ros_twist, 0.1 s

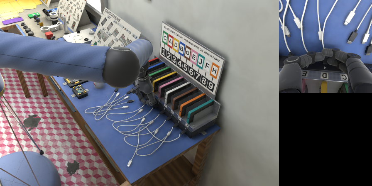R 766 -399 25, 15 -2 -99, -1 100 -2, 0, tips 0 -14 159, 15 -1 156, -15 17 162. Base. Camera 107 -1206 1001, 45 60 -66, 81 -59 1

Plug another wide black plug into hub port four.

twist: {linear: {x: 0.013, y: -0.002, z: 0.003}, angular: {x: 0.00, y: 0.00, z: 0.00}}
gripper: {position: 0.000}
thumb: {thumb_x: 0.000, thumb_y: 0.000, thumb_z: 0.000}
index: {index_x: 0.000, index_y: -0.013, index_z: -0.010}
middle: {middle_x: 0.000, middle_y: 0.000, middle_z: 0.000}
cmd_vel: {linear: {x: 0.000, y: 0.000}, angular: {z: 0.00}}
